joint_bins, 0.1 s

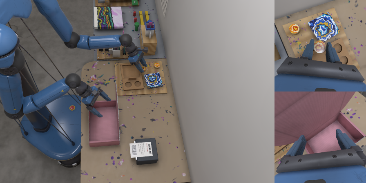R joints -25 -21 135 -29 -81 -141, 418 -175 158, 66 -22 -72, -31 -95 0, 94. L joints -2 11 94 12 -73 159, 619 156 87, 53 -22 -82, -39 -92 0, 38. Torso joints 727. Base. Camera 547 -780 1372, 3 51 -86, 100 6 7

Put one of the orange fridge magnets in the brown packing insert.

128 128 128 128 128 128 255 124 128 127 137 126 114 88 128 128 128 128
